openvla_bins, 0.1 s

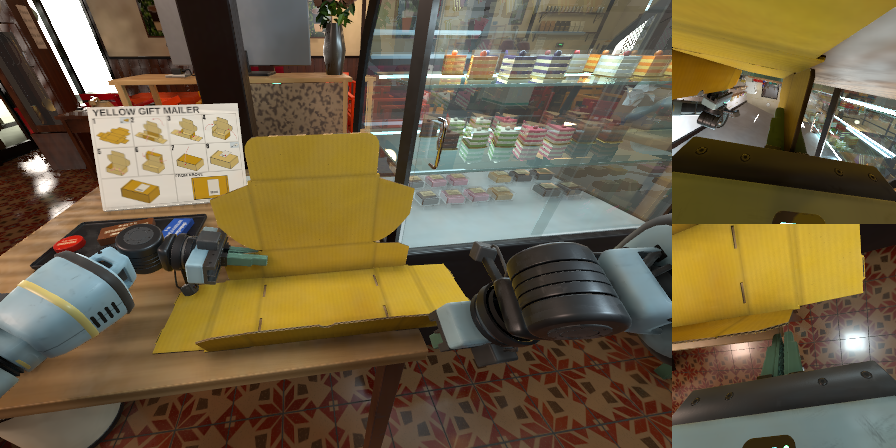R 164 180 404, -20 57 80, 97 -1 24, 4. L -149 68 520, 97 11 22, -11 -58 80, 2. Base. Camera 408, 0 -83 -56

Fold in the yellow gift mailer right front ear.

128 128 128 128 128 128 16 128 128 128 128 128 128 0 128 128 128
